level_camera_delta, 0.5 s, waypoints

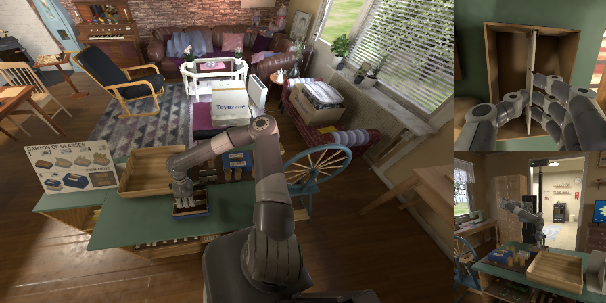R -212 851 382, 3 99 -15, 13 -16 -98, 0, tips 0 -12 176, 30 11 178, 0 11 178, -30 11 178. Base. Camera 914, 0 75 66, 100 0 0

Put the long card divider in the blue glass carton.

R500501500500500500513t500493500i500506500m500506500r500506500 B500500500
